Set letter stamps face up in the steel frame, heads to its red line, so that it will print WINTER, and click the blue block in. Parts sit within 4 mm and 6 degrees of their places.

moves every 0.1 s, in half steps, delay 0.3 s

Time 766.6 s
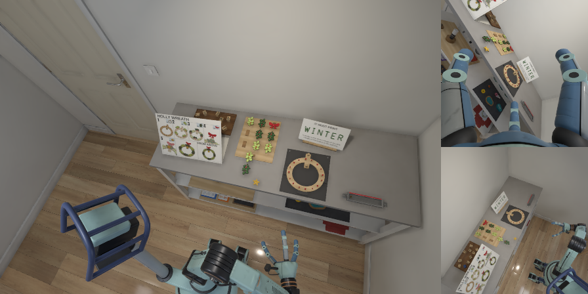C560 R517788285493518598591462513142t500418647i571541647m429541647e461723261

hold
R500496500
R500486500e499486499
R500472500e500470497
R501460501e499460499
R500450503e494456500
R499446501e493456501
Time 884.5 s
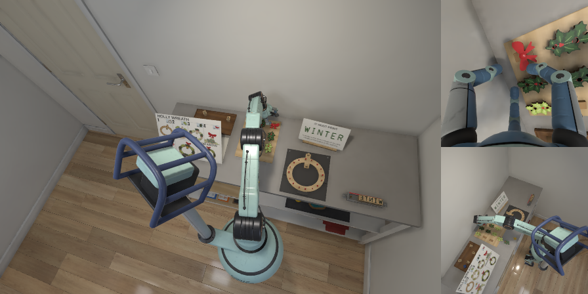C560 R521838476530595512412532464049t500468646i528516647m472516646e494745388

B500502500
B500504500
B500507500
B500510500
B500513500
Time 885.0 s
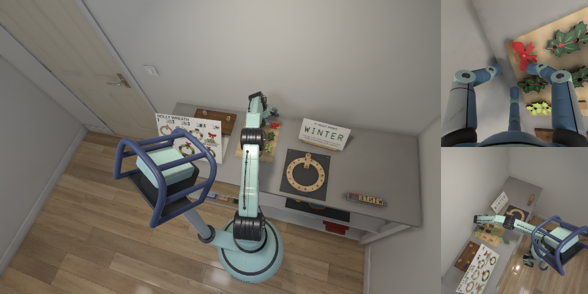C560 R521837476530595512412532464049t500468646i528516647m472516646e494745388

B500516500
B500519500
B500521500
B500523501
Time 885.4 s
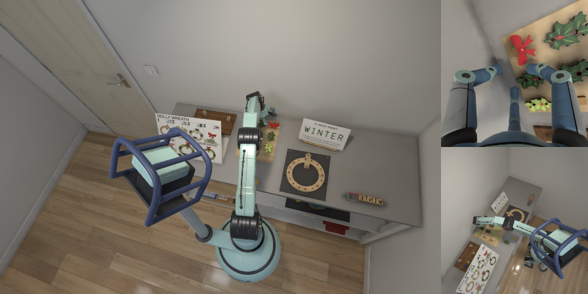C560 R517837477530595512412532465049t500468646i528516647m472516646e490744389

B500526501
B500528500
B500530500
B500531500
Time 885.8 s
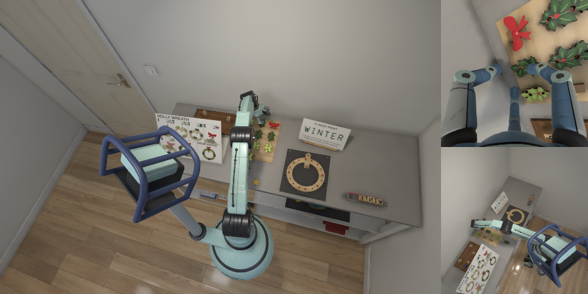C560 R508837479530595512412533464049t500468646i528516647m472516646e481744391

B500534500
B500536500
B500536501
B500537501
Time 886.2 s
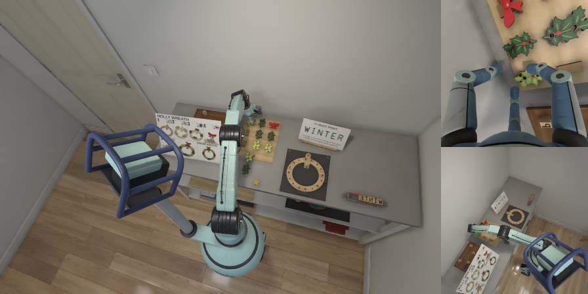C560 R496837483530595512412533464049t500468646i528516647m472516646e468744395

B500538500
B500539500
B499539501
B499539501
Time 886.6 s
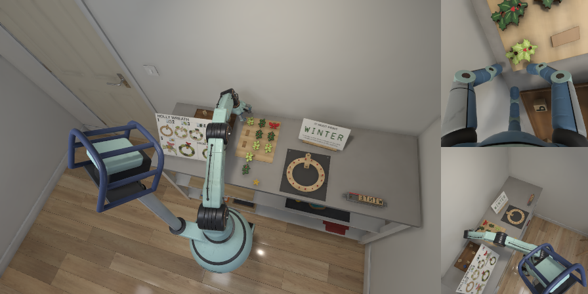C560 R480837488530595512412533464049t500468646i528516647m472516646e453744399

B500539500
B500539500
B500538500
B500538501
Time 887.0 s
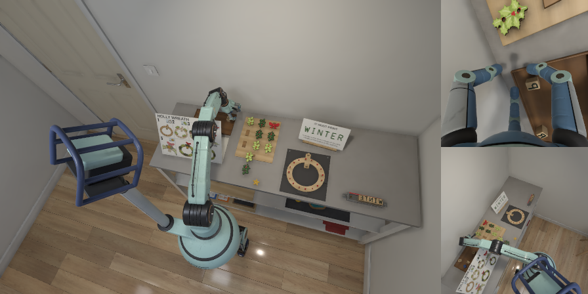C560 R463837492530595512413533464049t500468646i528516647m472516646e436745404

B500537501
B500536500
B500534500
B500532500
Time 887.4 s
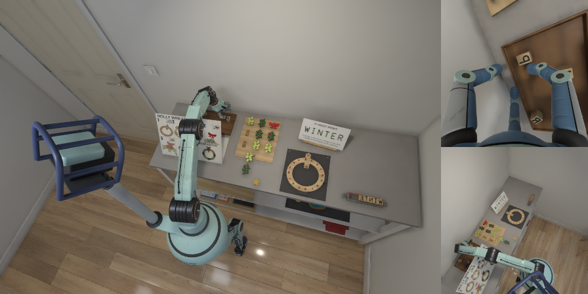C560 R447837497530595512413533464049t500468646i528516647m472516646e420744408

B500530500
B500530500
B500528501
B500525501
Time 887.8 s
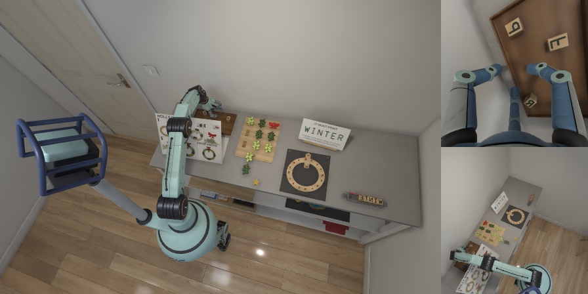C560 R432837501530595512413533464049t500468646i528516647m472516646e405744412

B500522500
B500520500
B500517500
B500514500
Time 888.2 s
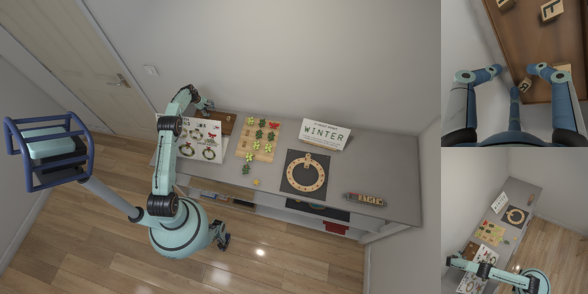C560 R420837504530595512413533464049t500468646i528516647m472516646e393745416

B500511500
B500509500
B500506500
B500503500
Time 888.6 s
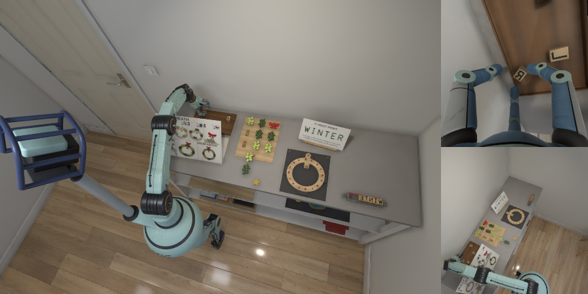C560 R412837506530595512413533464049t500468646i528516647m472516646e386745418

hold
hold
hold
hold
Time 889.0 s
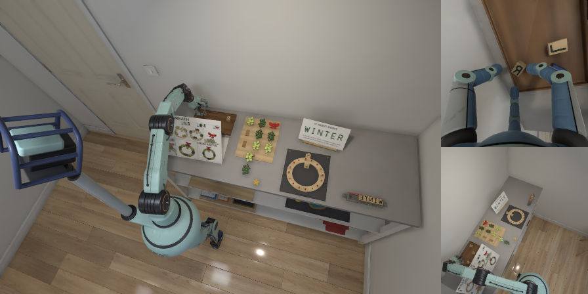C560 R410837507530595512413533464049t500468646i528516647m472516646e383745419

R501502501
R510506504
R515512507
R514516509
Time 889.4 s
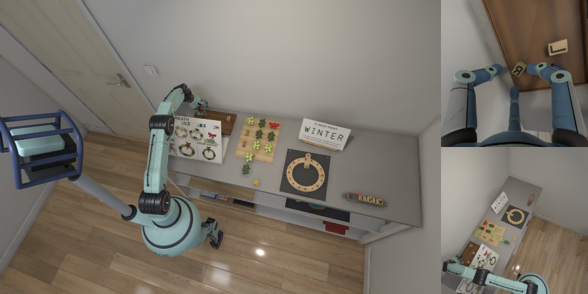C560 R410837507530595512413533464049t500468646i528516647m472516646e383744419

R510520507
R506522503
R503524500
R501524501
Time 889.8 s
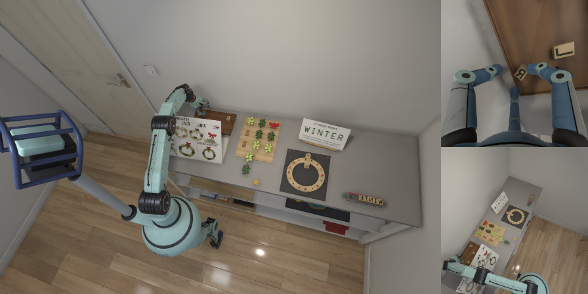C560 R412840508530595512413532464049t500468646i528516647m472516646e385748420

R500522503
R500516500
R499510499
hold
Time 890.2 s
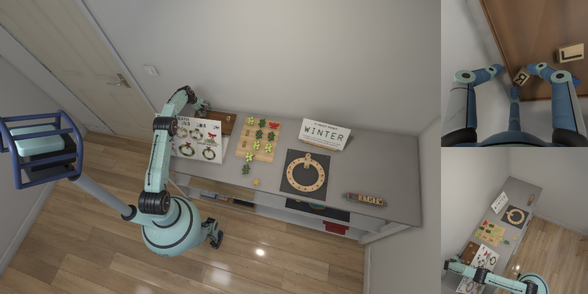C560 R413845509530595512413532464049t500468646i528516647m472516646e385752421

R500502500500502500500
hold
R500500500500500500500
Rt500497500i492495500m508495500
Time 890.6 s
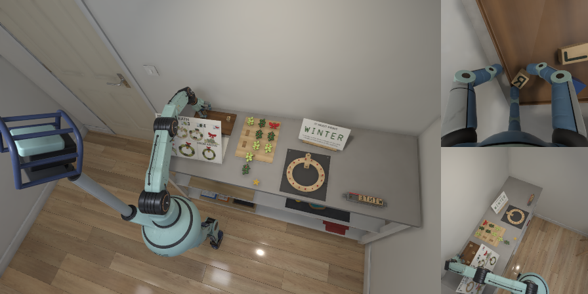C560 R413847509530595512413533464049t500468646i528516647m472516646e385753421

hold
Ri493496500
hold
Ri496499500m504498500
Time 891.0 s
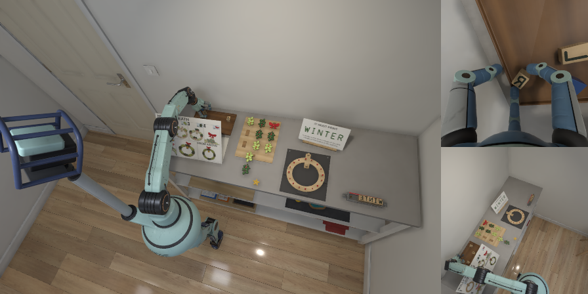C560 R413847509530595512412533464048t500467646i527515647m473516647e385754421

Ri495499499m506498499
Ri493499498m508498499
Ri492499497m509498497
Ri491499497m510498497
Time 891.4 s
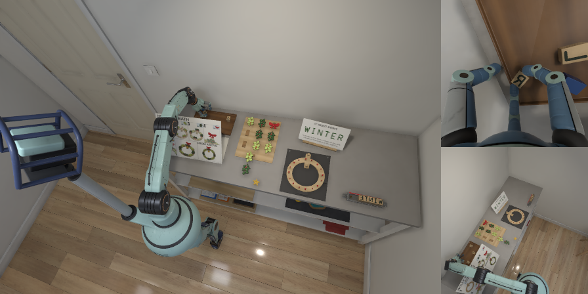C560 R413847509530595512412533464041t500465646i522512647m478512647e385754421

Ri490499496m511498496
hold
hold
R500476500
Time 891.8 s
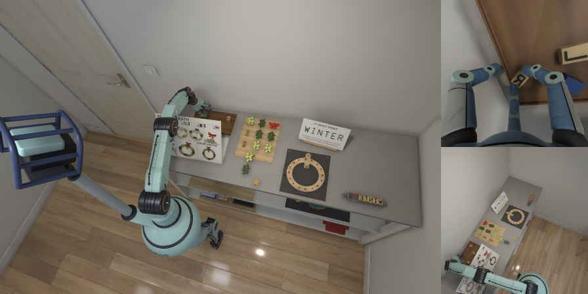C560 R413847509530595512412533464039t500465646i521511647m479511647e385754421

R504452496501506501500
R526448484511532509500
R549458470520560515500
R566468462522574520500
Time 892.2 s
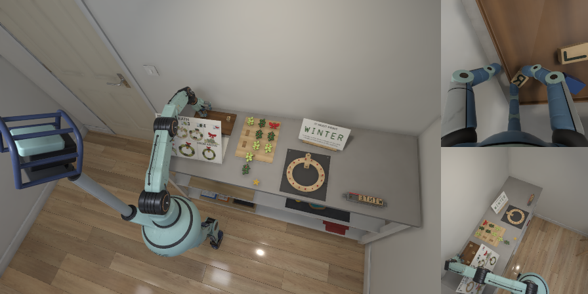C560 R413846509530595512412533464039t500465646i521511647m480511647e385752421

R574476459524580522500
R577480459522582523500
R576482461521582524500
R577482462519584526500
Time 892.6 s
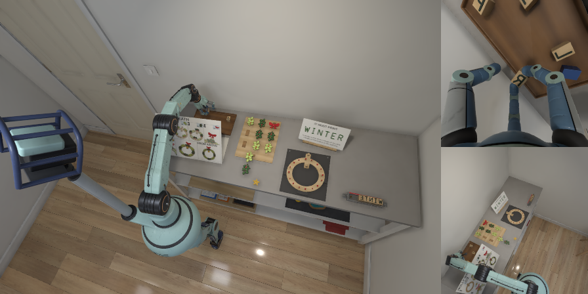C560 R422836503526596513403526504039t500465646i521511647m480511647e391741416

R577484462516582526500
R574486462514582526500
R576488458512584527500
R574490453511584529500
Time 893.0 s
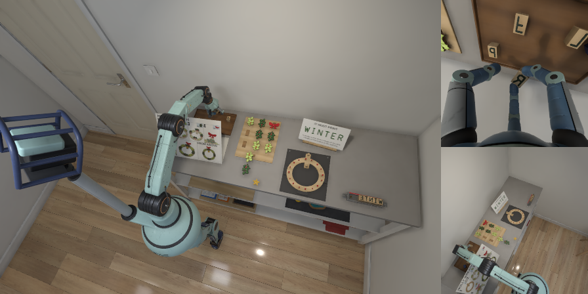C560 R439832495517597515423504564039t500465646i521511647m480511647e402734410

R575490448509582530500
R572490442506582530500
R572492434504582530500
R571492421502580528500
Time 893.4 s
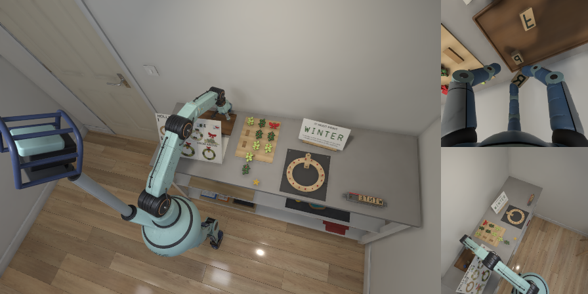C560 R455829486507598516478486596039t500465646i521511647m480511647e412733404

R568494412499576528500
R563496404498570527500
R560498398497564525500
R556498394495560524500
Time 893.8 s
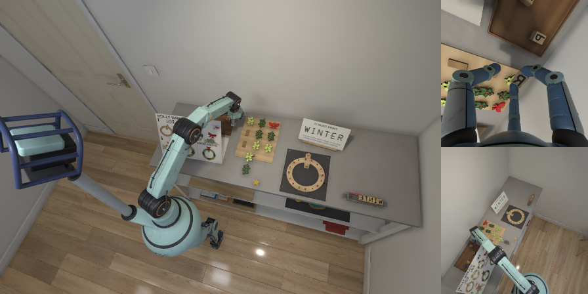C560 R471827471497598519541484590039t500465646i521511647m480511647e423730396

R553500391494554523500
R552502386494548520500
R549502384493546518500
R546502384493542518500
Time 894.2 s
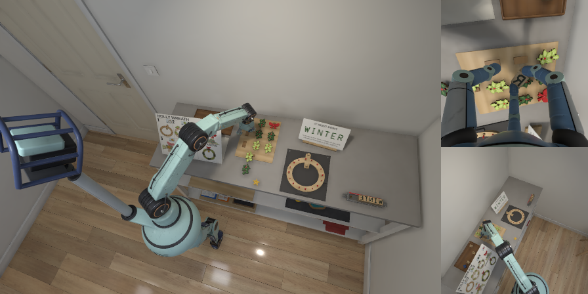C560 R484827450487597521582498558039t500465646i521511647m480511647e432726385

R543504383493538515500
R543506381493536515500
R541506378493532515500
R541506375493530513500
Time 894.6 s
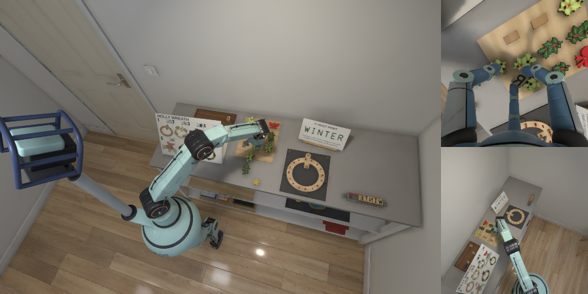C560 R494827424481596522596513525039t500465646i521511647m480511647e439724373

R538508378494528511500
R538510378493526510500
R535512383493522510500
R530516396494516508500
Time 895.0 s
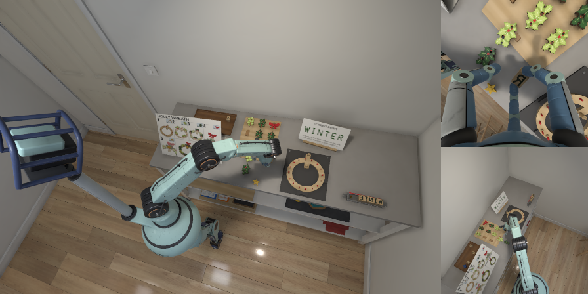C560 R503828398476594523597524500039t500465646i521511647m480511647e446724360

R526516417496510504500
R515518447497506503500
R509516469
R503510486
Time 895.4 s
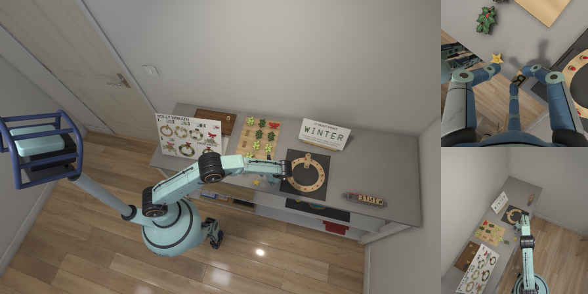C560 R511830372473593523593531482039t500465646i521511647m480511647e452728347

hold
R500500500
hold
hold
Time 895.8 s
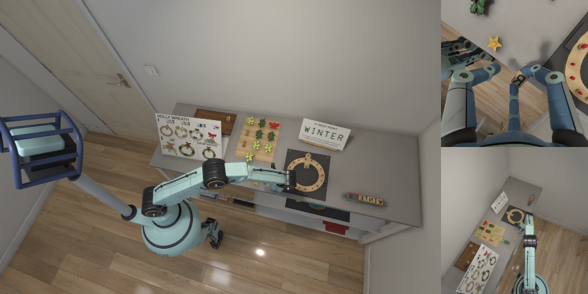C560 R513834364472593523592532479039t500465646i521511647m480511647e455731343

B500498500
B500495500
B500492500
B500489500
B500486500
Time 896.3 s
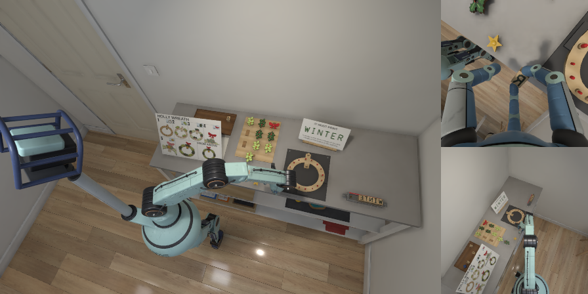C560 R514834364473593523592532479039t500465646i521511647m480511647e455731343

B500483500
B500480500
B500478500
B500476500
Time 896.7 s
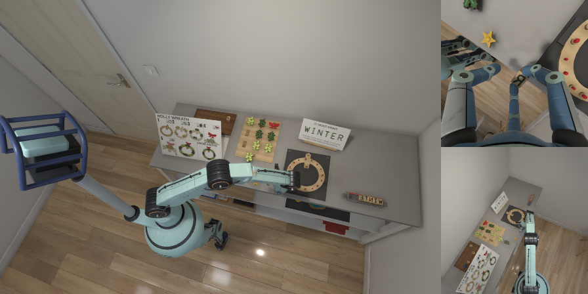C560 R519834362473593523592532479039t500465646i521511647m480511647e459731342

B500473500
B500470500
B500468501
B500466501
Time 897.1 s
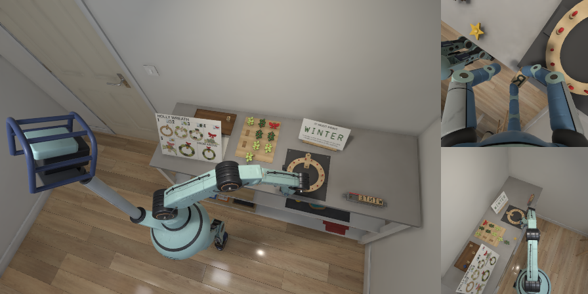C560 R528834360473593523592532479039t500465646i521511647m480511647e469731339

B500465500
B500464500
B500463500
B500462500
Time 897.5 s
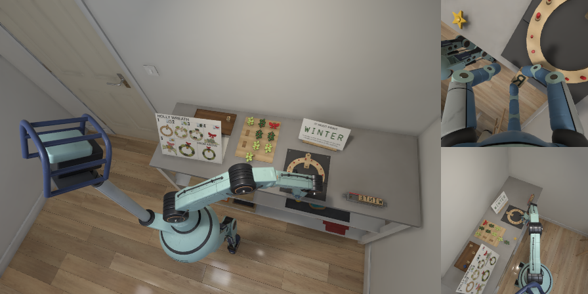C560 R542834356473593523592532480039t500465646i521511647m480511647e482731336

B500462500
B500461500
B500461500
B500461501
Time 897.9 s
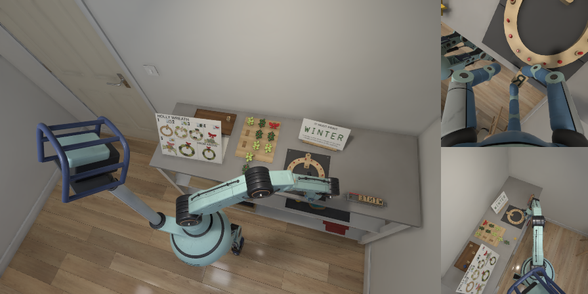C560 R558834351473593523592532480039t500465646i521511647m480511647e498731331

B500462501
B500463500
B500463500
B500465500
